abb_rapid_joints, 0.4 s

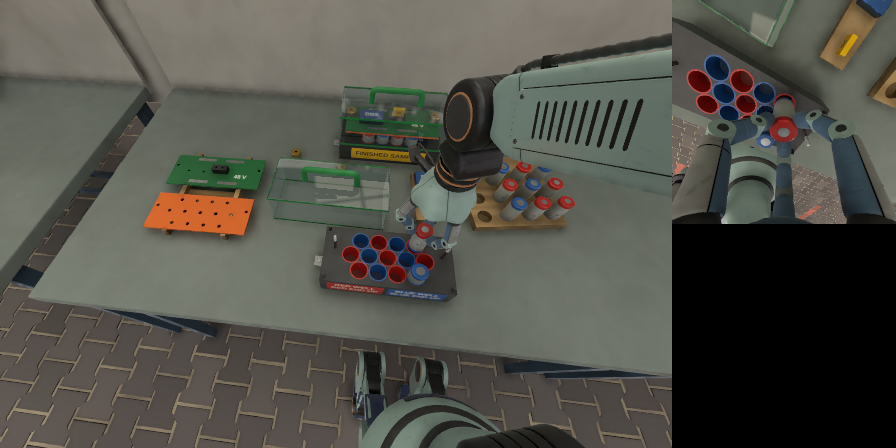R joints -15 -8 123 -4 55 107, 309 83 980, 0 0 -100, 1 -100 0, 26, tips 0 -21 146, 18 10 146, -19 11 146. Torso joints 184. Base. Camera 45 218 1417, 50 6 -86, 12 -99 0
MoveAbsJ [-15.4,-7.9,123.1,-3.7,54.8,106.9], vmax, fine, tool0;
g_MoveTo 25.8;
Set_thumb [0.0,-20.6,146.0];
Set_index [17.5,10.0,146.3];
Set_middle [-19.0,11.0,146.1];
Set_torso [183.5];
Set_base [0.0,0.0,0.0];

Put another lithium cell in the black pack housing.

MoveAbsJ [-15.2,-7.6,123.3,-3.4,54.4,106.6], vmax, fine, tool0;
g_MoveTo 10.9;
Set_thumb [0.0,-5.8,139.2];
Set_index [-1.1,-0.1,136.4];
Set_middle [-0.9,0.2,136.1];
Set_base [-0.1,0.1,0.0];
